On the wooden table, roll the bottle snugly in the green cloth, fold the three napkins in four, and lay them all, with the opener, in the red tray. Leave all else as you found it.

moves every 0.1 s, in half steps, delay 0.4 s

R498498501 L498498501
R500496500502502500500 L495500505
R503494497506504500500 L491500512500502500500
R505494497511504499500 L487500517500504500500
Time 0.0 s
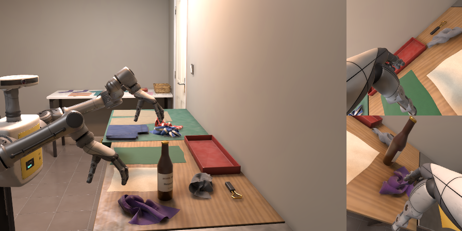C512 R442612513500600500600500499104t509490633i525612635m507613635r489613631e352588461 L468585627500600500400500501104t509510633i525388635m507387635r489387631e409570703

R505492495515506500500 L484502521500504500500
R508492494517506498500 L482504524500504500500
R512494493519508499500 L481504528500506500500
R512494493521510499500 L478504530500506500500
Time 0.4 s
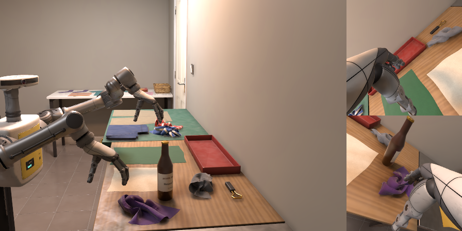C512 R442612512500600503600500497104t509490633i525612635m507613635r489613631e351588461 L467585629500600500400500502104t509510633i525388635m507387635r489387631e408570704

R514492493523510498500 L475506533500506500500
R516492496524510496500 L473508534500508502500
R516494496524512496500 L472506536498508501500
R517496496526512494500 L472504536500508500500
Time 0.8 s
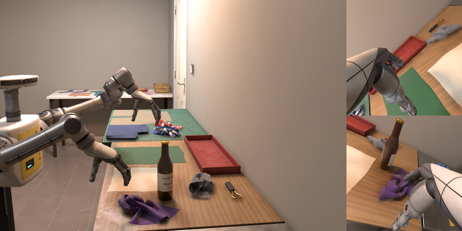C512 R445610511501599517600500491104t509490633i525612635m507613635r489613631e350589461 L464586634500600500400500506104t509510633i525388635m507387635r489387631e406572710

R517496496526512494500 L472506536500508500500
R517498496524512494500 L473506534500508500500
R519500499524512494500 L472508536500508502500
R520498501524512494500 L472506538500508502500
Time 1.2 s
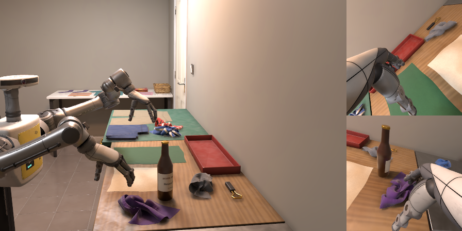C512 R449609510506594535599500483104t509490633i525612635m507613635r489613631e348591460 L458588641500600500401500512104t509510633i525388635m507387635r489387631e402574719

R520498503524510494500 L474506539500508500500
R518500502524510494500 L472506536500506500500
R518502500524512494500 L472506536500506500500
R520500503525514492500 L472506536500508500500
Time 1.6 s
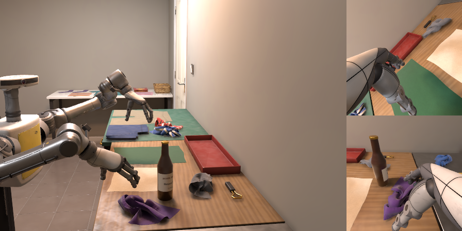C512 R454609510514585551597499474104t509490633i525612635m507613635r489613631e346595459 L453589649500600500402500518104t509510633i525388635m507387635r489387631e396576728

R521500505525514492500 L472508536500508502500
R521504507525514490500 L474506537500508502500
R520506509526516488500 L475506535500508500500
R519508513526518486500 L472506536500508500500e458498529
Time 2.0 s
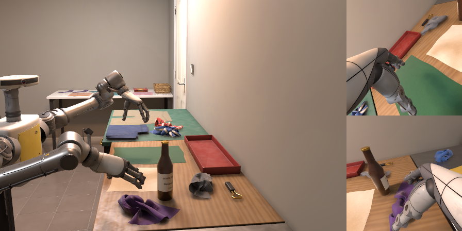C512 R459609510523573564594500466104t509490633i525612635m507613635r489613631e346599458 L447591657501600500403501523104t509510633i525388635m507387635r489387631e389578736

R519508515527518484500 L470506536500508500500
R520510517527518484500 L472506538500508502500
R524512520527518484500 L474508537500508502500
R525512525522516485500 L474508537500506500500
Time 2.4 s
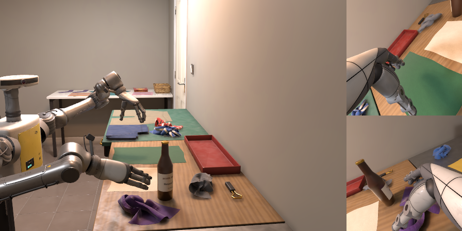C512 R465609512537557574589500455104t509490633i525612635m507613635r489613631e345605458 L442593664501600500404501530104t509510633i525388635m507387635r489387631e380579744

R525512525517514488500 L472506536500506500500
R526510527515510491500 L472506536500508500500
R530510528510506494500 L473506534500508500500
R533510533 L475506533500506500500
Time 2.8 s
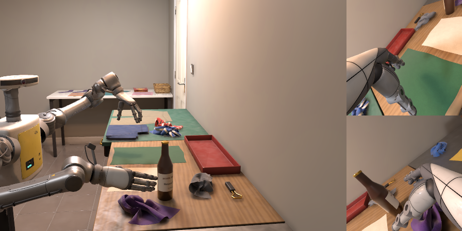C512 R471611516552537577583500444104t509490633i525612635m507613635r489613631e345610458 L436595672500600500406500535104t509510633i525388635m507387635r489387631e370579751

R532512537 L476504531500506502500
R532512539500502500500 L479504528500506502500
R531512543 L482504524500506500500
R527512542 L482504522500504500500
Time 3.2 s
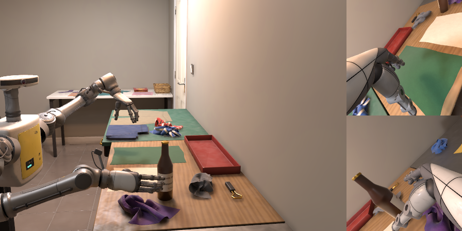C512 R478614522559526577579500439104t509490633i525612635m507613635r489613631e351617461 L431597680500600500409500540104t509510633i525388635m507387635r489387631e358578756

R523510539 L485502519500504500500
R520508534 L486502515
R518508527 L488502514500502500500
R512504517 L491500510
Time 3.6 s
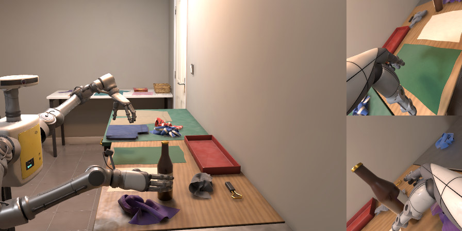C512 R485617531559526576579500439104t509490633i525612635m507613635r489613631e361624466 L427598686500600500410500545104t509510633i525388635m507387635r489387631e347576759

hold
R498498501
hold
hold
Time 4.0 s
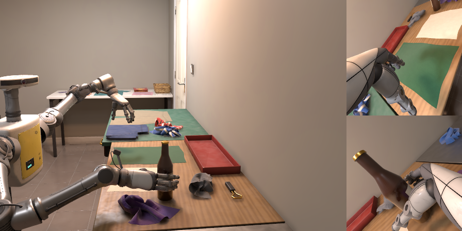C512 R490619538559526576579500439104t509490633i525612635m507613635r489613631e368629471 L424599689500600500411500546104t509510633i525388635m507387635r489387631e341574760

hold
hold
R496498499 L496498501
R496496499
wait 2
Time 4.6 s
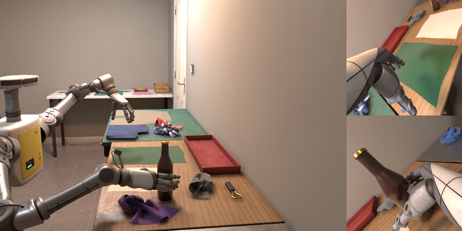C512 R490619538559526576579500438104t509490633i525612635m507613635r489613631e369629472 L424598689500600500411500546104t509510633i525388635m507387635r489387631e340574760

hold
Rt501503501i500496501m500496500r500496500
R500498498t501507501i500493501m500493500r500493500 L498498500
Rt502510501i500491500m500490500r500490500
R500498498t502510500i500491499m500490500r500490500
Rt501509499i500491499m500489500r500490500
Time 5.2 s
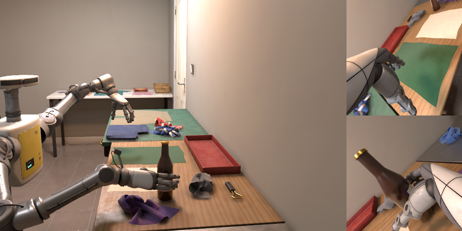C512 R490619538559526576579500438104t509490633i525612635m507613635r489613631e369629472 L424598690500600500411500546104t509510633i525388635m507387635r489387631e339573760

Rt501509500i500490500m500489500r500490500
R498498500t501509500i500490500m500489500r500489500
Rt502510500i500489500m500490500r500489500
Rt502510500i500489500m500490500r500489500
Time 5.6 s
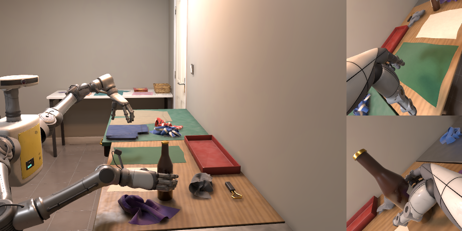C512 R491619538559526576579500438085t510501634i525601636m506602635r489602631e369629472 L424598689500600500411500546104t509510633i525388635m507387635r489387631e340573760

Rt502510500i500501500m500502500r500501500
Rt500504500i500498500m500499500r500499500
Rt501516498i499491499m500495499r500498500
Rt502526495i499482498m500489498r500495499
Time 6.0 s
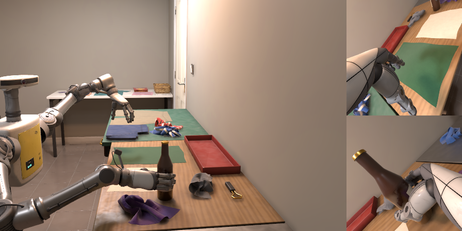C512 R491619537560526576579500438060t512512634i525589635m506589635r489589631e369629472 L424598689500600500411500546104t509510633i525388635m507387635r489387631e340573760

Rt502530493i499482497m500489497r500495499
Rt502532492i499480496m500488497r500495499
Rt502532492
Rt502532493
Rt502532493
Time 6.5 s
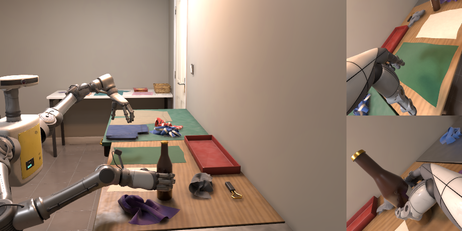C512 R491619538559526576579500438053t513516634i525585635m507586635r489587631e369629472 L424598689500600500411500546104t509510633i525388635m507387635r489387631e340573760

Rt502532492
Rt502532492
Rt502532492
Rt502532492
Rt502532492
Rt502532492m499489498
Rt502532493
Rt502532493
Rt502532493
R498490500t502532492e502490500 L498490500e504492499
R498474500t502532492e502476500 L498476500e504478499
R498456501t502532492i498482497m500489498e503464503 L496460501e506468500
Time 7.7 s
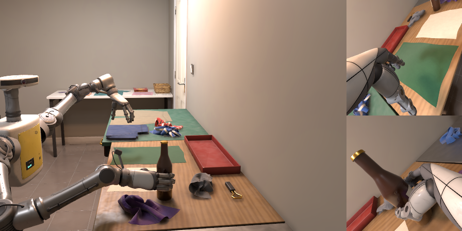C512 R491619538559526576579500438053t513516634i525584635m506586635r489586631e369629472 L424598689500600500411500546104t509510633i525388635m507387635r489387631e340573760

R496442501t502533492e504456501 L496448501e508462500
R496442501t502533492e504454501 L498450501e508462500
R496452499t502533493e504458501 L498458500e508464500
R498458501t502532493e501462502 L498462500e506464500
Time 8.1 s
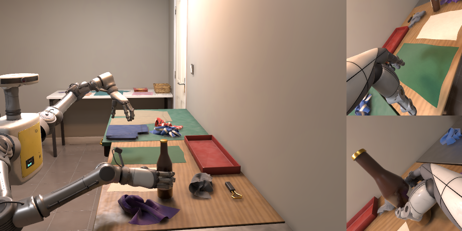C512 R491616537559526576579500438053t513516634i525584635m506586635r489586631e369627472 L424595689500600500411500546104t509510633i525388635m507387635r489387631e340571759

R498458501t502532493e503462503 L496460499e506464501
R498454501t502533492e503458503 L496458501e504462501
R496452499t502533492e504456501 L498456501e506460500
R496456499t502533492e502460500 L498460501e506462500
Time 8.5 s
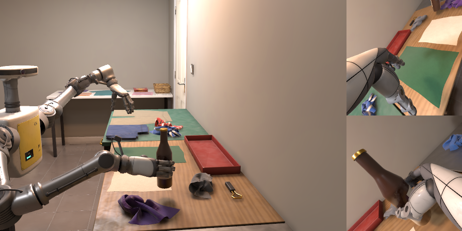C512 R491605537559526576579500438053t513516634i524584635m506585635r489586631e369617472 L424585689500600500411500546104t509510633i525388635m507387635r489387631e340562759

R498470500t502533492e501468502 L498472501e502464500
R498486501t501533492
Rt501533492
Rt501533492
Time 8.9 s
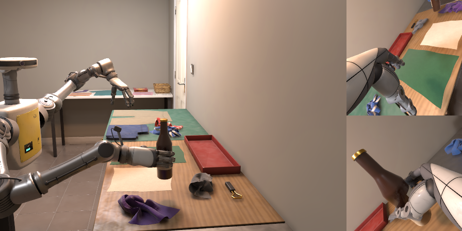C512 R491596537559526576579500438053t513516634i524584635m506585635r489586631e369608472 L424576689500600500411500546104t509510633i525388635m507387635r489387631e340553759

Rt501533492
Rt501533492
Rt501533492 B500502501
Rt501533492 L496498499 B499511507
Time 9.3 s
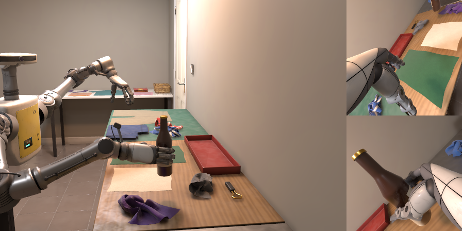C512 R491594538559526576579500438053t513516634i524584635m506585635r489586631e369604472 L424574690500600500411500546104t509510633i525388635m506387635r489387631e339548760

Rt501533492 B498525517
Rt501533492 B498539527
Rt501533492 B497548533
Rt501533492 B496548533
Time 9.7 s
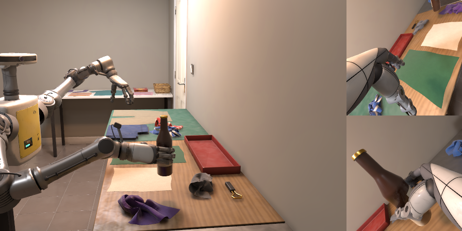C512 R491594538559526576579500439053t513516634i524584635m506585635r489586631e369604472 L424573690500600500411500546104t509510633i525388635m507387635r489387631e339548760

Rt501533492 B497540527
Rt500533492 B498527518
Rt500533492
Rt500533492
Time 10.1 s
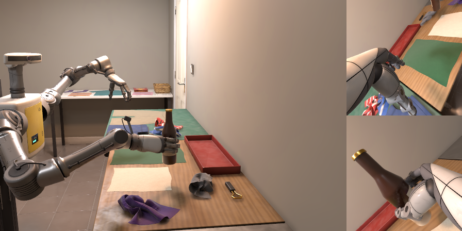C512 R495594574552526581584500446053t513516634i524584635m506585635r489586631e378604493 L416574719500600500408500538104t509510633i525388635m506387635r489387631e326548778

Rt500533492
Rt500533492
Rt500533492
Rt500533492
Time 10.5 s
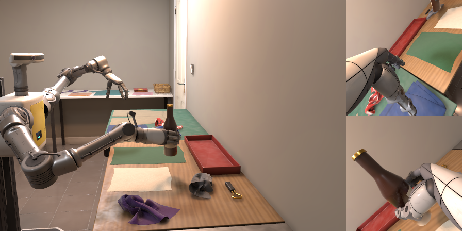C512 R496594592549526583586500449053t513516634i524584635m506585635r489586631e384604510 L410574733500600499406500534104t509510633i525388635m506387635r489387631e317548791

Rt500533492
Rt500533492
Rt500533492
Rt500533492
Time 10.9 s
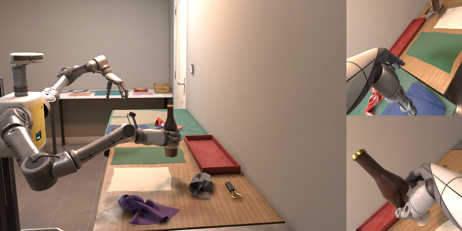C512 R496594591549526583586500449053t513516634i524584635m506585635r489586631e384604509 L410574732500600500406500534104t509510633i525388635m507387635r489387631e317548791

R495494503t500533492
R491494510496498501500t499533492
R487494517491494504500t499533492
R484494525486492505500t499533492
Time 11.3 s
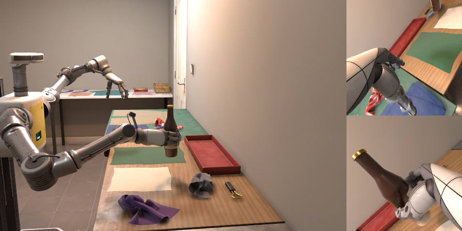C512 R496594590549526583586500449053t513516634i524584635m506585635r489586631e384604509 L410573732500600500406500534104t509510633i525388635m507387635r489387631e317548791

R482494531484492506500t499533492
R479494536482490508500t499533492
R476494539478488507500t499533492
R475496543475486508500t499533492
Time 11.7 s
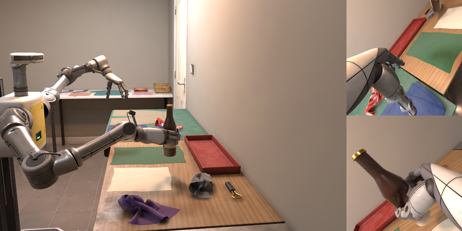C512 R494594593546531583588499452053t513516634i524584635m506585635r489586631e385602509 L410573732500600500406500534104t509510633i525388635m507387635r489387631e317548791

R474496547473486508500t499533492
R471498549473486508500t499533492
R471498549473488508500t499533492
R472500547471488507500t499533492
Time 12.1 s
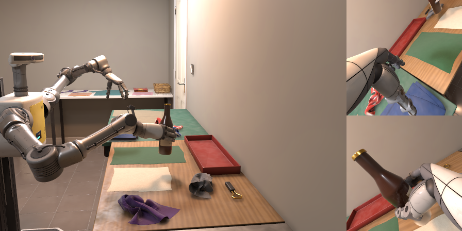C512 R490595601538546581591498459053t513516634i524584635m506585635r489586631e388596511 L410573732500600500406500534104t509510633i525388635m507387635r489387631e317548791

R472500547471488507500t499533492r501496500
R474502547472490505500t499533492i500482497
R474502547472490503500t498533492
R474504545472490503500t498533492i499482497r500496500
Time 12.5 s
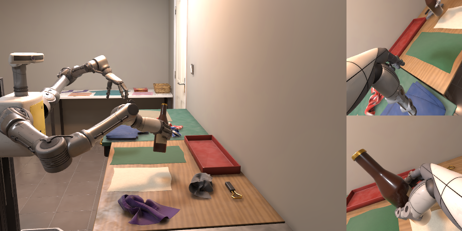C512 R484596612527564573595496468053t513516634i524584635m506585635r489586631e395590515 L410574732500600500406500534104t509510633i525388635m507387635r489387631e317548791

R472504545472492503500t498533492
R472506545472492503500t498533492
R472508545471492501500t498533492
R475510543471494499500t498533492
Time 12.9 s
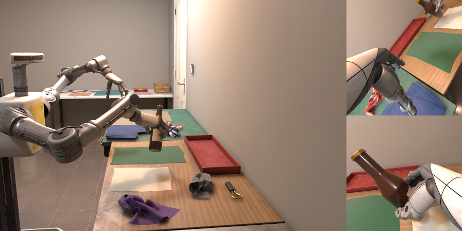C512 R479599622518579559597494477053t513516634i526584635m507585635r489586631e402584523 L410574732500600500406500534104t509510633i525388635m507387635r489387631e317548791

R473512543471494499500t498533492
R473516543471494499500t498533492r500495499
R473520543471492499500t498533492
R475526541471492499500t498533492
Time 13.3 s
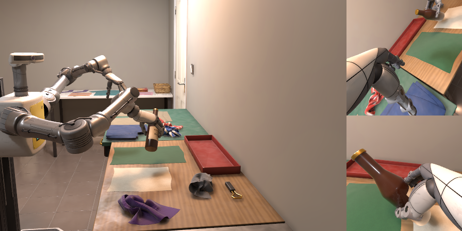C512 R473602632514590541598492484053t513516634i525584635m507585636r489586632e410579533 L410574732500600500406500534104t509510633i525388635m507387635r489387631e317548791

R475530541471492499500t498533492
R473532541471492499500t498533492r500496500
R474534539472492497500t498533492
R477534535472492497500t498533492
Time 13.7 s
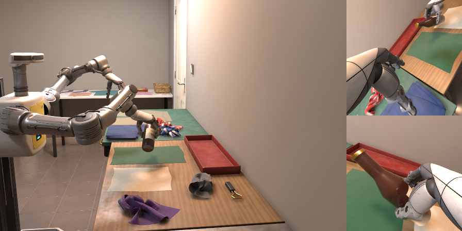C512 R468608641513597521599489491053t513516634i525584635m507585636r489585631e416575546 L410574732500600500406500534104t509510633i525388635m507387635r489387631e317548791

R478534532474494498500t498533492e513506565
R478532530478494499500t498533492r500495499
R483528527480494497500t498533492
R484524521482494498500t498533492
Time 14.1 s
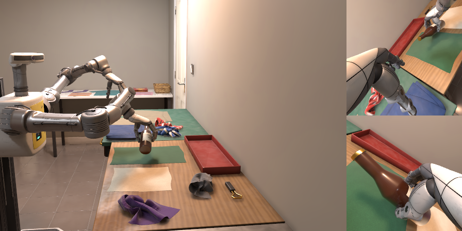C512 R463616649513599500599487500053t513516634i525584635m507585636r489585632e420573560 L410574733500600500406500534104t509510633i525388635m507387635r489387631e317548791

R485520517484496498500t498533492
R488516516488496499500t498533492
R489512512492496498500t498533492
R493504504494498499500t498533492
